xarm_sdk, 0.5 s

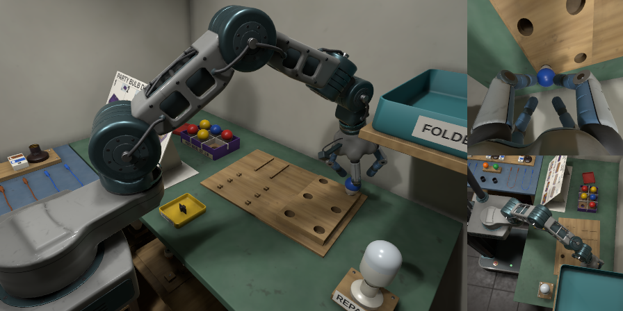R 747 -229 107, 37 -13 -92, 84 46 28, 48, tips 0 -34 158, 34 0 158, 0 33 158, -34 0 158. Base. Camera 40 -422 533, 63 59 -51, 70 -72 3
arm.set_servo_cartesian([747.4, -228.9, 107.0, 163.3, 16.3, 113.6])
arm.set_gripper_position(255)
arm.move_thumb(0.0, -33.6, 157.7)
arm.move_index(33.8, 0.0, 157.6)
arm.move_middle(0.0, 33.5, 157.7)
arm.move_ring(-34.1, 0.0, 157.9)
base.move(0.0, 0.0, 0.0)

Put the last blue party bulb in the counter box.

arm.set_servo_cartesian([748.3, -226.9, 72.3, 163.3, 16.3, 113.7])
arm.set_gripper_position(272)
arm.move_thumb(0.0, -35.2, 157.7)
arm.move_index(35.5, 0.0, 157.6)
arm.move_middle(0.0, 35.2, 157.7)
arm.move_ring(-35.8, 0.0, 157.9)
base.move(0.1, 0.0, 0.0)
